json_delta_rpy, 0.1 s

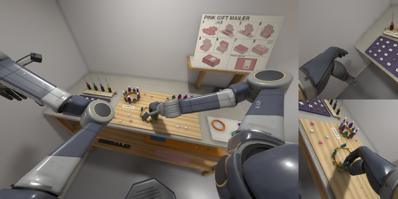R 467 -129 78, 5 3 -100, 99 16 5, 0, tips 15 40 124, 24 54 125, 6 53 125, -10 43 56, -22 42 51. L 535 404 279, 0 0 -100, -64 -77 0, 96, tips 15 12 123, 21 -106 124, 4 -106 125, -13 -107 122, -28 -104 102. Base. Camera 113 -19 595, 68 -16 -71, -23 -97 0

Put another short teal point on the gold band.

{"right": {"position": {"x": 0.1, "y": -0.2, "z": -0.6}, "rotation": {"roll": -0.2, "pitch": 0.1, "yaw": 0.5}}}
